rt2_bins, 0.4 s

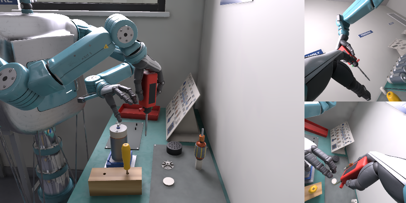R 542 -7 382, 0 0 -100, 37 93 0, 36, tips 16 19 125, 24 70 126, 7 70 125. L 447 4 301, 75 -25 -61, -59 18 -79, 96, tips 15 12 123, 24 -106 124, 7 -106 125. Base. Camera 832 -574 619, -40 83 -38, 90 44 1

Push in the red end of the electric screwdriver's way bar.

0 128 128 128 128 128 128 199 127 128 127 128 128 128 128 128 128 125 103 136 121 98 116 0 128 128 128 128 128 128 128 128 128 128 128 128
